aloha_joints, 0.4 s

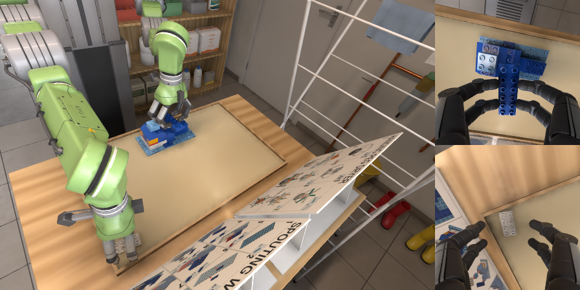R joints -1 42 38 11 144 111 -16, 672 -186 905, 0 0 -100, -94 33 0, 75, tips 19 -46 147, 18 46 147, -18 46 146, -18 -46 147. L joints -19 -34 94 54 119 149 58, 429 74 954, 1 -1 -100, -17 98 -2, 26, tips 18 22 129, 18 -20 130, -18 -20 130, -18 21 130. Torso joints 719. Base. Camera 921 -207 1448, -48 51 -71, 61 78 15
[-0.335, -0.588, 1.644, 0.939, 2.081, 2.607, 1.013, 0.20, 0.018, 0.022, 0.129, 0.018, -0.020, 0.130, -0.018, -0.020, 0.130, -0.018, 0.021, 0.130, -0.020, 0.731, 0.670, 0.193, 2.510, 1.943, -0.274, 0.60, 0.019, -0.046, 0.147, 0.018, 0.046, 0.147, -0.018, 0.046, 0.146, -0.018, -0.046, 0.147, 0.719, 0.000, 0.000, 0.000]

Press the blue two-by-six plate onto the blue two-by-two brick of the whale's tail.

[-0.187, -0.828, 1.601, 1.146, 2.186, 2.468, 0.818, 0.09, 0.018, 0.016, 0.127, 0.018, -0.009, 0.125, -0.018, -0.009, 0.124, -0.018, 0.008, 0.123, -0.020, 0.733, 0.666, 0.194, 2.511, 1.941, -0.273, 0.60, 0.019, -0.046, 0.147, 0.018, 0.046, 0.147, -0.018, 0.046, 0.146, -0.018, -0.046, 0.147, 0.719, 0.000, 0.000, 0.000]
